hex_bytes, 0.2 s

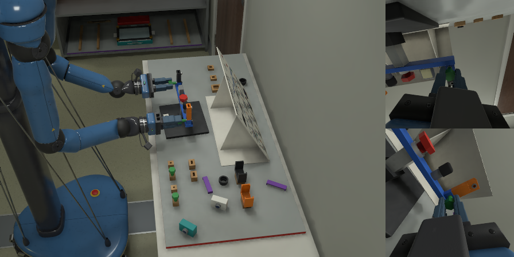R -51 1224 1308, 98 1 18, 6 -96 -28, 20. L -94 1225 1543, 98 1 18, -17 -33 93, 20. Base. Camera 1348, 0 70 72, 100 0 0

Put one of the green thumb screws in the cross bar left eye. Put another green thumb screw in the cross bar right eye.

80380780180C7FCD1FE678068047FF7FA7FFD4DE55800800800
